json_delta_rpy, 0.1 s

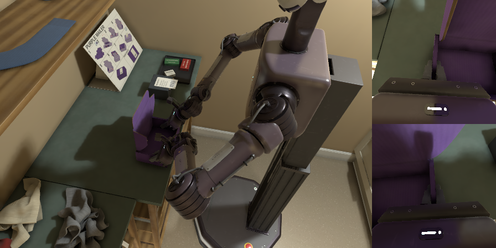R 489 -62 829, 66 2 -75, 3 -100 0, 9. L 466 147 847, 67 3 -74, 4 -100 0, 9. Base. Camera 185 756 1823, 15 -64 -75, -96 -27 4

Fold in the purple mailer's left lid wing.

{"right": {"position": {"x": 2.4, "y": 1.8, "z": 1.8}, "rotation": {"roll": 0.0, "pitch": 0.0, "yaw": -0.2}, "grip": 0.05}, "left": {"grip": 0.05}}
